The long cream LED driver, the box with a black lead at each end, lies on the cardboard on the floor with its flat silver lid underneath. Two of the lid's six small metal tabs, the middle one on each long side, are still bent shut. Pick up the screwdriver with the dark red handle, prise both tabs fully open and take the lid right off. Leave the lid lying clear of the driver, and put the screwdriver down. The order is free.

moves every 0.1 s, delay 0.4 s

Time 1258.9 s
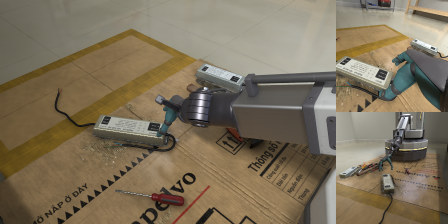C543 R493637393451587510520501598089t515495622i521599620m504600623r487573619l472598600e533584347

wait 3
R498507500
R497514500
R496518499
R497518499
R497517500
R497515500
R497512500
R497511500
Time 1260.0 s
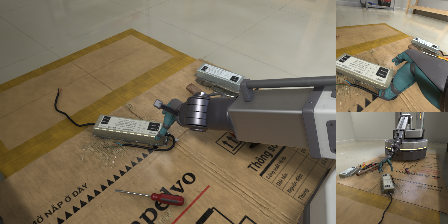C543 R492642393451587510520501598089t515495622i521599620m504600623r487573619l472598600e532590348

R497509501
R497508501
R498505500
Rr501500500
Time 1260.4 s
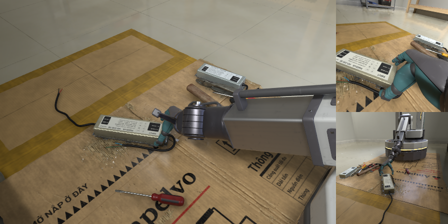C543 R491648393451587510520501598089t515495622i521599620m504600623r487573619l472598600e530594348

R499501500500499500500r502500500
Rr502499501
Rr502499501
Rr502499501
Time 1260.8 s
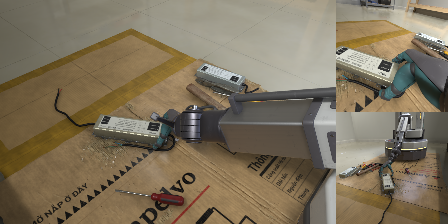C543 R490650393452587510521500598089t515495622i521599620m504600623r487573619l472598600e530596348

R498501500
R498504500r501500500
R498506500r500500499
R497506500r499501499
Rr498502499
Rr497502500
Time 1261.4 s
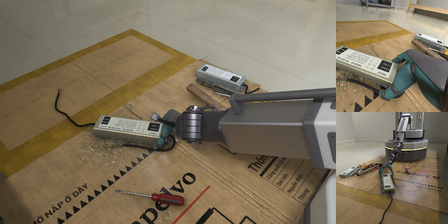C543 R491651393452587510520500598089t515495622i521599620m504600623r488573620l472598600e530596348

Rr497503502
R499505499r498500502
R499507499r499497502
R499510500r499496502
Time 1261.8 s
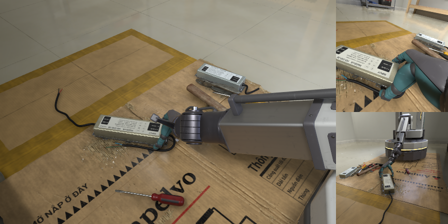C543 R490651393452587510520499598089t515495622i521599620m504600623r488573618l472598600e529597348

Rr500496502
hold
Rr499500502
Rr497503502
R497511498r496506501
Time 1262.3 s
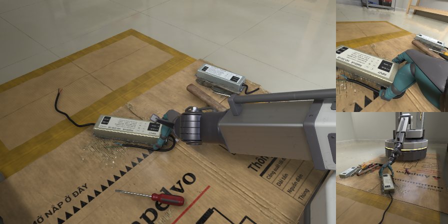C543 R491651394453588511520498598089t515495622i521599620m504600623r488571619l472598600e529597348

R497512498r495508501
R498514499r495509500
Rr494510500
Rr494511501
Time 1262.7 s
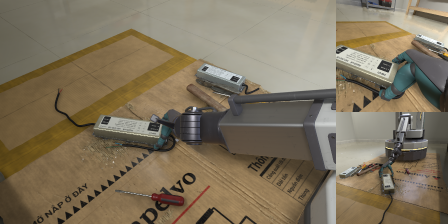C543 R491651394453588511520498598089t515495622i521599620m504600623r488571620l472598600e529597348

R499513499r494508502
Rr495503502
Rr496498502
Rr496493502
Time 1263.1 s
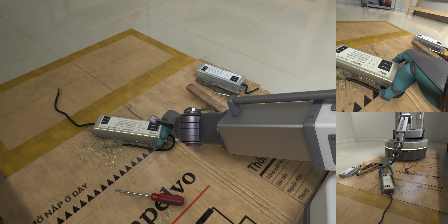C543 R490651393453588512520498598089t515495622i521599620m504600623r488573617l472598600e529598348

Rr497492502
R499513499r497492502
Rr497492501
Rr497494502
Rr497496502
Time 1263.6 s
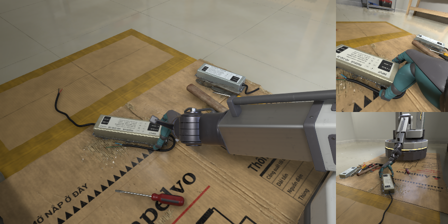C543 R490651394454588512519497598089t515495622i521600620m504600623r487571618l472598600e529598348

R499516497r497499502
R498517497r496503502
R500501500500500500500r496506502
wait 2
R499503500r498504501
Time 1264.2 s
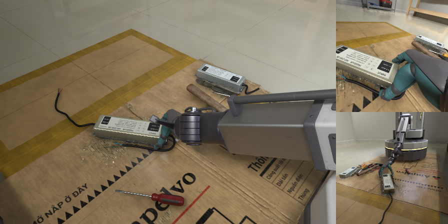C543 R491651394454588512519497598089t515495622i521600620m504600623r488569619l472598600e529597348

Rr497504501
Rt500502500i500497501m500498500r497505501
Rt502515501i500487503m500483500r496505501
Rt502523503i501481503m500482501
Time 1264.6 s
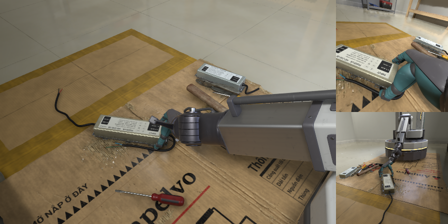C543 R491650394455588513519495598089t515495622i521600620m504600623r485572621l471598600e529597347

Rt504540500i502484502m499488502r496505501
Rt504540497i500495501m499486500r496506501
Rt503540496i499481501m499483499
R500505501t503540495i500487502m500482498r496504501
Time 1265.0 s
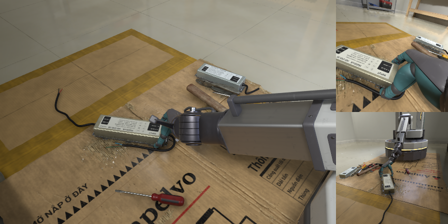C543 R491650394455588513519496598068t517507623i521591622m504588624r484572621l471598600e529597348

Rt501541494i501481501r497502500
Rt500541494i501483501r497503500
Rt498541494
Rt497542494i499485501
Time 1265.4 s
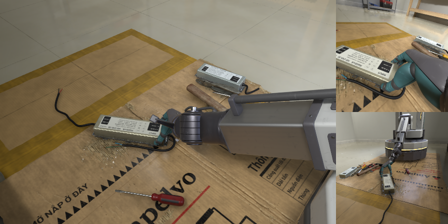C543 R491650394454588512518496598064t517510627i523591623m503587625r482576622l470598600e530596348

Rt498542494
Ri498486501
hold
hold
hold
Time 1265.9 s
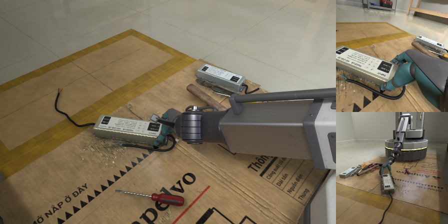C543 R491650394453588512519497598063t516510627i525590623m503587625r480578622l469599600e530596348

hold
hold
hold
hold
hold
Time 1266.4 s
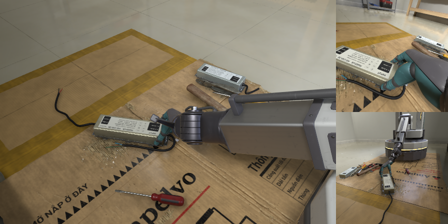C543 R491650394453588512519497598064t516511628i524591623m503588625r480578622l469599600e530596348

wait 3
R500505500500500501500
R501504500500500502500
R501504501500501502500
R501504501500501502500
Rr498501500
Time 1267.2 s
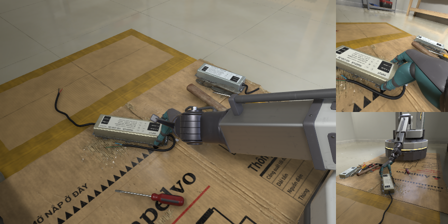C543 R491650394453587512519497598064t516511628i524591623m503588625r480579622l469599600e530596348

Rr497502500
Rr496503500
Rr496504500
Rr495504500
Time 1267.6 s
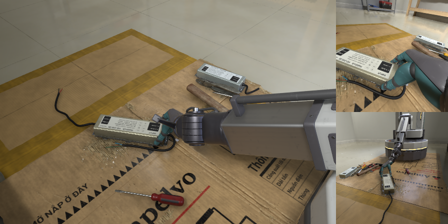C543 R491650394451586512519497598064t515511628i524591623m502588625r480579622l469599600e531597347

Rt501541494
R501504501500500501500
R502504501500500502500
R502504501500500503500
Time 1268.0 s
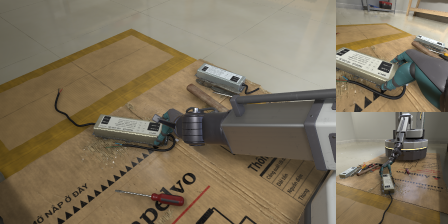C543 R490650394451586513519497598063t515511628i524591623m502588625r480579622l469599600e531598347

R502503501500500503500
R502503500500500503500r495505500
Rr494505500
R502503501
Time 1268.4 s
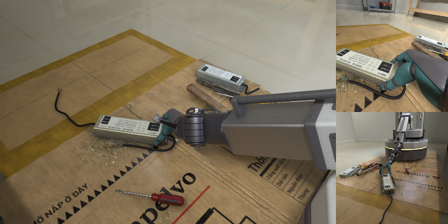C543 R491649394449585513519496598064t515512628i524591623m502589625r479579623l469599600e531598347

Rr494506500
Rm502480497
hold
hold
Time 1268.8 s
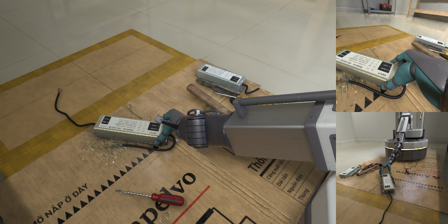C543 R491649394448584514519496598063t514512628i524591622m501589625r479578623l469598600e532599347

R502503501499501503500
R502503500499501504500
R502502500500500504500
R502502501500500504500
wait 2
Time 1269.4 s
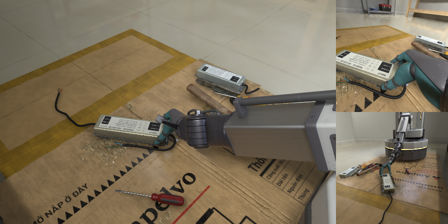C543 R491649394446583514520496598063t513512628i524591622m502590625r479578623l469598600e533599347

hold
hold
R502503500
hold
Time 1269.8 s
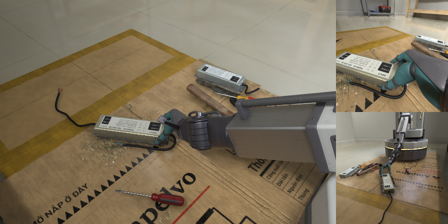C543 R491649394444582515520496598063t513512628i524591622m501590625r479578623l469598600e533600346

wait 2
R501501501
R501498501
R502496501
R502495500
R501493500
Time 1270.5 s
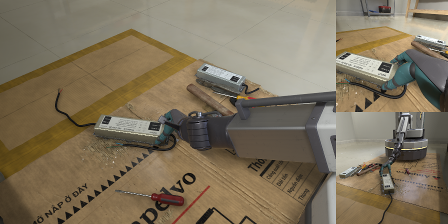C543 R491649394444582515520496598063t513513628i524592622m501590625r479578623l469598600e534600346

R501491500t505539494r495504500
Rt506539494
Rm502478497r495503499
Rr495503499
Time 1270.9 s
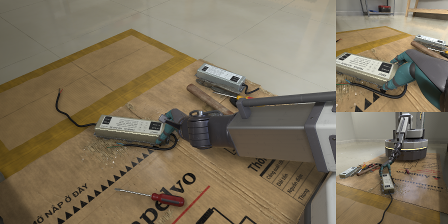C543 R491648394444581515520496598063t511513627i524592622m501591625r477580623l468599600e534598346

hold
hold
hold
R500498500
hold
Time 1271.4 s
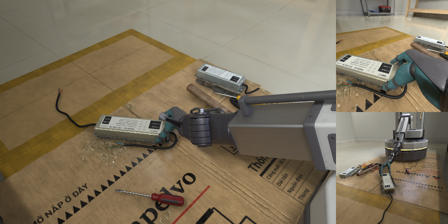C543 R491647394443581514520496598063t511513627i524591622m501591625r475581624l468599600e534596347

hold
R501501499
R501504499
R500506500
R500505500
Rr495504499
hold
Rr494504499
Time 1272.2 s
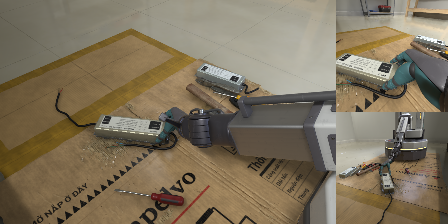C543 R491648394443581514520496598063t511513628i524591622m501590625r475581624l468599600e534598346

Rr494505499
Rt504530497i499488501m501484498r496504500l503499500
Rt501510500i500496501m501494500r499501500l501500500
Rt500501500i500501500m500501500r500501500l500501500
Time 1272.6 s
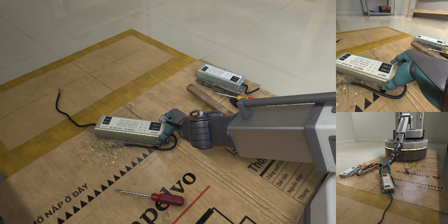C543 R491648394444581515520496598063t512513628i524591622m501590625r475581623l468599600e534598346

Rt500501500
Rt500501500i500501500m500501500
hold
Rt501497500i499502500m501504500r501507500
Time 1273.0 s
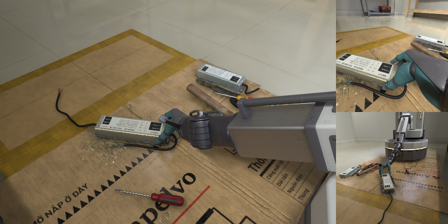C543 R491648394444581515520496598065t511512627i524592622m501591625r475581624l468599600e534599346

Rt501496500r501509499
Rm500503500r501509499l502499500
Rr500506499
R500502500t500501500r500501500l501499500
Rt500500499i500501500l501499501
R500500500
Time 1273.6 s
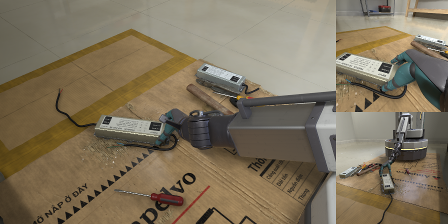C543 R491649394444581515520496598073t512508627i523595622m502596625r477587624l467600599e534599346

R501493500
R502485500t500498500l501500500
R500479500500500498500t501492499i499503499m501503499r501507499l502500500
R495478501500500495500t502490497i499506498m502505498r504509498
